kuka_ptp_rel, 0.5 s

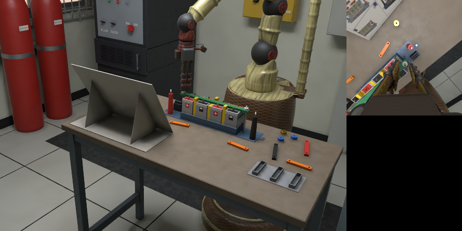R joints 35 -7 31 106 0 49 12, 413 -258 151, 0 -1 -100, -73 -68 1, 29. Torso joints 186. Base. Camera 1799 413 713, -80 -42 -42, -47 88 2

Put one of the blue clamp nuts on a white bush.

PTP_REL {A1 -13.55, A2 -7.96, A3 -1.65, A4 5.87, A5 -0.28, A6 3.51, A7 -6.94}
GRIP(47.0)
